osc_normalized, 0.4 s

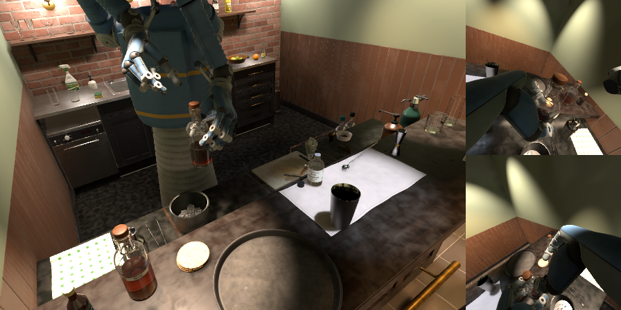R 633 318 1489, 11 70 -71, 99 -16 0, 37, tips 27 31 198, 27 118 200, 11 70 120, -18 65 106. L 646 407 1295, 60 -48 -64, -63 -78 -1, 69, tips 26 -28 198, 37 -123 200, 7 -124 199, -22 -116 194. Camera 1479 758 1778, -81 -22 -54, -23 97 -6

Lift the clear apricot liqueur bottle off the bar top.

[0.010, 0.037, -0.014, -0.002, 0.005, 0.000, 0.52, 0.000, 0.000, 0.000, 0.000, 0.000, 0.000, 0.000, 0.000, 0.000, 0.000, 0.000, 0.000, -0.012, -0.040, 0.004, -0.001, -0.001, -0.020, 0.29, 0.000, 0.000, 0.000, 0.000, 0.000, 0.000, 0.000, 0.000, 0.000, -0.001, 0.008, -0.004]
